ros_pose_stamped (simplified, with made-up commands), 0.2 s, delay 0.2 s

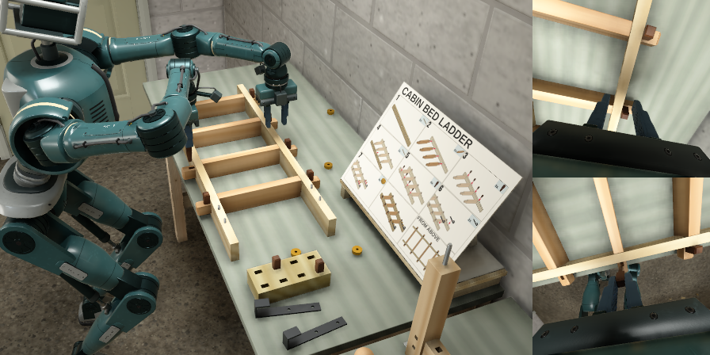R 351 -57 134, 0 0 -100, 24 -97 0, 14. L 605 54 112, 0 0 -100, 97 25 0, 39. Base. Camera 436 -1335 964, 8 79 -60, 99 -10 0
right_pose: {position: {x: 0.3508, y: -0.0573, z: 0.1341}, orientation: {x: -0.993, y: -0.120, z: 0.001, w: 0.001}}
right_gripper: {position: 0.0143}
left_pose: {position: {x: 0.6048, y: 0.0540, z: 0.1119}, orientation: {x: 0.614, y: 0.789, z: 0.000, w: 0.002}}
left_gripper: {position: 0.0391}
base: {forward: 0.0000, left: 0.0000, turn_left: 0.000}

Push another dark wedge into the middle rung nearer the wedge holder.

right_pose: {position: {x: 0.3522, y: -0.0589, z: 0.1189}, orientation: {x: -0.993, y: -0.120, z: -0.003, w: 0.000}}
right_gripper: {position: 0.0000}
left_pose: {position: {x: 0.6046, y: 0.0541, z: 0.1115}, orientation: {x: 0.614, y: 0.789, z: 0.000, w: 0.002}}
base: {forward: -0.0001, left: -0.0001, turn_left: 0.000}
